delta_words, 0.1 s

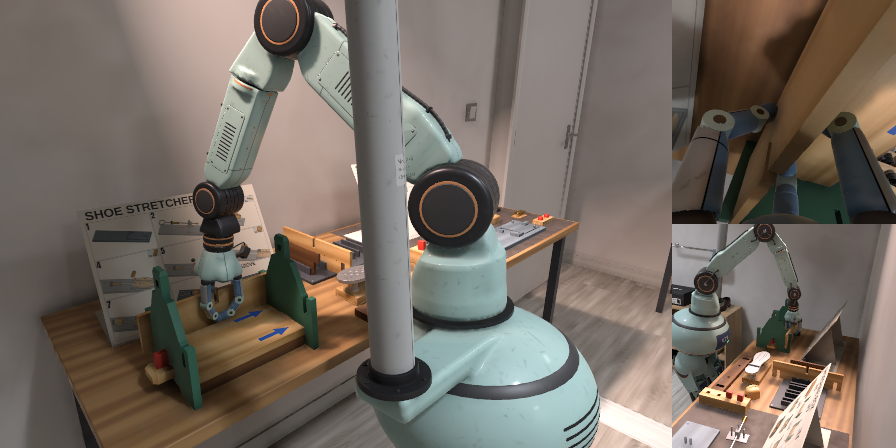R -254 451 803, -9 100 -3, 58 3 -81, 4, tips 0 -15 145, 8 5 143, -2 5 144. Base. Camera 510, 0 30 95, 100 1 0

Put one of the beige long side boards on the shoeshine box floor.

R right 0 tipaway 0 open 15t500523486i477486481m524482477 B500500500
